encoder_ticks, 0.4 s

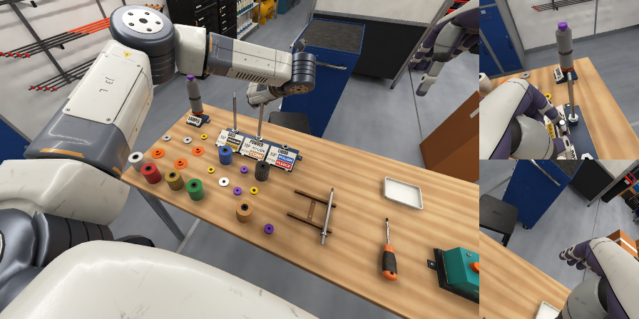R joints 99 32 -66 91 -113 98 -127, 611 -134 455, 0 0 -100, 100 0 0, 96, tips 15 -12 123, 21 106 124, 4 106 125, -13 107 122, -28 104 102. L joints 103 23 -113 84 66 -99 164, 666 206 262, 48 4 -88, 9 -100 0, 0, tips 16 -35 124, 17 -56 125, 7 -45 63, -10 -43 56, -22 -42 51. Torso joints 819. Base. Head 25 51. Camera 120 33 645, 57 27 -78, 43 -90 0
3178,2414,1295,3088,759,3164,599,96,15,-12,123,21,106,124,4,106,125,-13,107,122,-28,104,102,3225,2308,767,3006,2795,924,3913,0,16,-35,124,17,-56,125,7,-45,63,-10,-43,56,-22,-42,51,819,0,0,2048,2336,2627

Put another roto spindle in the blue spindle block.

3178,2415,1295,3089,760,3164,599,96,15,-12,123,21,106,124,4,106,125,-13,107,122,-28,104,102,3204,2290,765,2942,2780,944,3893,0,19,-50,119,19,-40,119,7,-45,63,-10,-44,55,-22,-42,51,819,0,0,2048,2336,2627
